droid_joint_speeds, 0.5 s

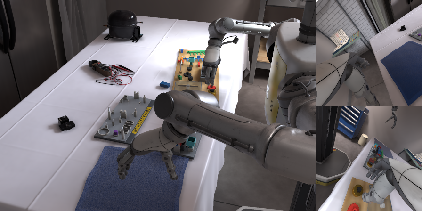R joints -32 66 30 132 107 -79 -57, 307 -447 89, 1 1 -100, 23 97 1, 48, tips 13 18 134, 25 83 135, 6 83 135, -11 44 71. L joints 64 109 -59 131 -99 55 -131, 453 358 257, 0 0 -100, -100 0 0, 104, tips 9 10 133, 25 -112 135, 6 -113 135, -11 -113 131. Torso joints 661. Base. Camera 327 1006 875, 13 -83 -54, -99 -15 -1

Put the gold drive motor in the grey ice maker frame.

[0.00, -0.05, -0.11, -0.03, -0.10, 0.04, -0.07, 0.53, 0.000, 0.000, 0.000, 0.000, 0.000, 0.000, 0.000, 0.000, 0.000, 0.000, 0.000, 0.000, 0.00, 0.00, 0.00, 0.00, 0.00, 0.00, 0.00, 0.00, 0.000, 0.000, 0.000, 0.000, 0.000, 0.000, 0.000, 0.000, 0.000, 0.000, 0.000, 0.000, 0.000, 0.000, 0.000, 0.000]
